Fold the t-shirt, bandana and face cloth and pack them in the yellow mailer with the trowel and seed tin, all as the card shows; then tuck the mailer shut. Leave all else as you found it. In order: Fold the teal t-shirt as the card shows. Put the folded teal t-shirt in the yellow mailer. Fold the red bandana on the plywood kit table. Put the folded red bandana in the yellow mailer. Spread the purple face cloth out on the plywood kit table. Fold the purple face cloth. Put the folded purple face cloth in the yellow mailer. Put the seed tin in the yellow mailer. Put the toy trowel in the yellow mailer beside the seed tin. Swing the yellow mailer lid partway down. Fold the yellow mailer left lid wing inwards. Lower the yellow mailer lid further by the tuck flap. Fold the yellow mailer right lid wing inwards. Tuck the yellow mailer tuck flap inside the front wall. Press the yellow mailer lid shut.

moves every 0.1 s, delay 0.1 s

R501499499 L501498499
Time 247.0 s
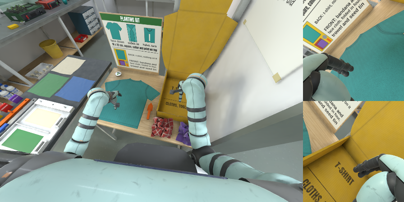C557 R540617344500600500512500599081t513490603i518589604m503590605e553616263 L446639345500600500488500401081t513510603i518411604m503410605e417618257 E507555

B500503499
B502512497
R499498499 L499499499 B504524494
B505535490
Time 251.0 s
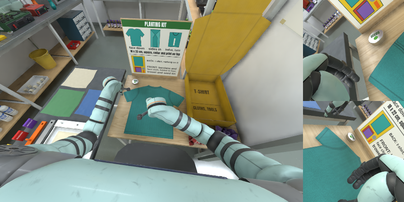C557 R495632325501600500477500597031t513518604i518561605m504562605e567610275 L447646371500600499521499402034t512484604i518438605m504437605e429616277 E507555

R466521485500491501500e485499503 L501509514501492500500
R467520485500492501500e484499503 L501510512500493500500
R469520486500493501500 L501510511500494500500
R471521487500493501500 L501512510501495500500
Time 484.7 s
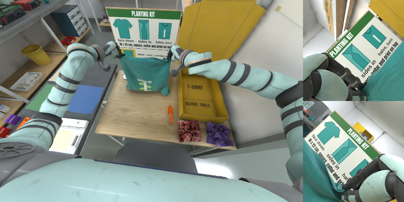C558 R522580368480583552471444578000t512532605i518543606m503539605e605559294 L459580376526583549461555426000t513471606i519458605m504458606e398594288 E507555

R498520477495498498500 L498519478495503503500t501489497
R497521477495497499500 L498520477495504502500t501487496i498509497m500504498
R497522477495497499500 L498521477495504502500t501489496i499507497
R498521477495498498500 L498521477495503503500t501488496i499508497
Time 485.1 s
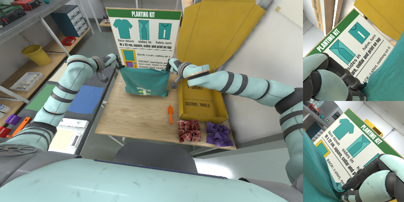C558 R521592357480588544466452581000t512532605i518543606m503539605e607563291 L458591365525588541455547424000t512471606i517459605m503458606e394596280 E507555

R498521476495498498500 L498521476495503503500i500507497
R497521476495497498500e502507496 L497522476496504503500
R497521476495497498500e502506496 L497522476496504503500
R498521477496497497500 L498521477496504503500
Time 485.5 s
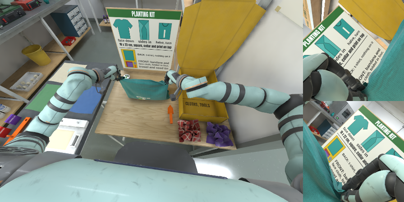C558 R520601348481591537462458583000t512532605i518543606m503539605e608568289 L456601356523591534450541424000t512472606i518460605m503458606e390597271 E507555

R498522476496496497500 L498521477496504503500
R497522477495497498500 L498521477495504503500
R497521477495497498500 L498521477495504503500
R498521478496497498500 L498521478496504503500
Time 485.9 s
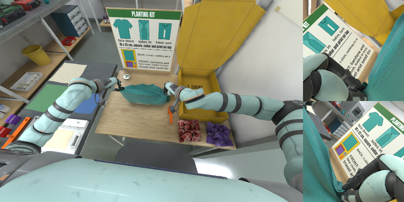C558 R518612337483594529456466583000t512532605i518543606m503539605e608573286 L455612344520594526443533425000t513472606i519460605m503458606e387598263 E507555

R498521478496497498500 L498520479497504503500e498503483
R498521479495497498500e499507497 L498520479496503503500
R498520480495497498500e499507497 L499520479496503503500
R498519480496497498500e498509495 L499520480496504503500
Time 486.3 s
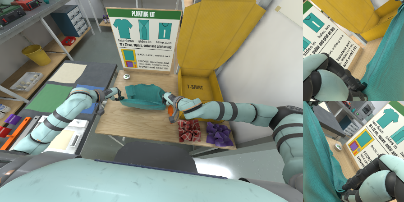C558 R517621328485596523452472583000t512532605i518543606m503539605e608577284 L454621336517596521438527426000t513472606i519460605m503458606e386598255 E507555

R498519481497497498500e498509495 L498519482497504503500
R498519482497498498500 L498518482497503503500
R499518483497498498500 L499518482497502502500
R499517484497498498500 L499517484497502502500
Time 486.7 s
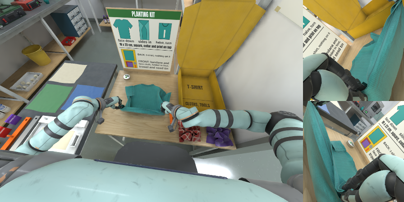C558 R516631320487598517448478583000t512532605i518543606m503539605e607582281 L453630328514598515433520428000t513472606i519460605m503458606e385598249 E507555

R499517485497498498500 L499517485498502502500
R499516486497498498500 L499516486498502502500
R499514487498498499500 L499514487498502502500
R499513488498498499500 L499513488498502502500
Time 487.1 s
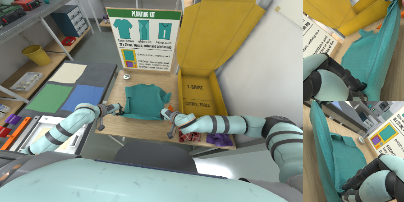C558 R516640313489599512445484582000t512532605i518543606m503539605e606586279 L452640320511599511430515430000t513472606i519460605m503458606e385598244 E507555

R499512488498499499500e497505498 L499512488498501502500
R499511489499499499500 L499511489499501502500
R499510490499499499500 L499510490499501501500
R499508492498499499500 L500508492499501501500
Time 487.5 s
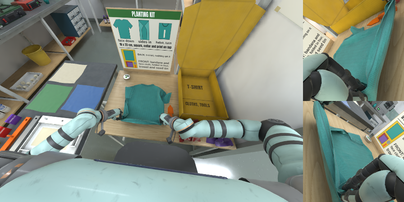C558 R515646308491599510443487581000t512532605i518543606m503539605e605589277 L452646316509599508429512431000t513472606i519460605m503458606e385599241 E507555

R500506494 L500506494499501501500
R500503496 L499503496
R500500498500499500500
hold
